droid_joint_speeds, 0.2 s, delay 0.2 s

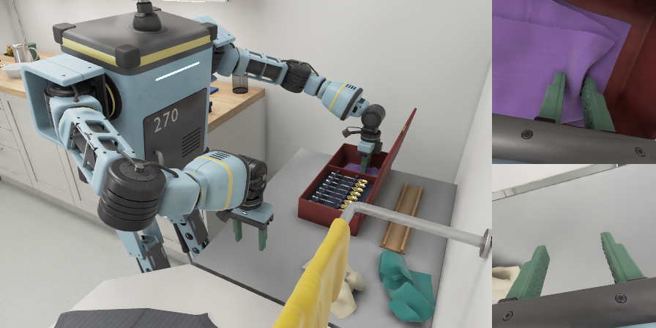R joints 91 28 -107 110 74 -73 -4, 366 -92 93, 1 0 -100, -100 0 -1, 60. L joints 69 51 -77 52 83 -70 -3, 498 525 24, -1 -1 -100, 4 100 -1, 21. Torso joints 511. Base. Camera 747 -718 750, -45 73 -50, 86 51 -2

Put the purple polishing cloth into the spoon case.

[0.00, 0.00, 0.00, 0.00, 0.00, 0.00, 0.00, 0.45, 0.01, -0.02, 0.01, -0.10, 0.01, 0.00, -0.07, 0.67, 0.000, 0.000, 0.000, 0.00]
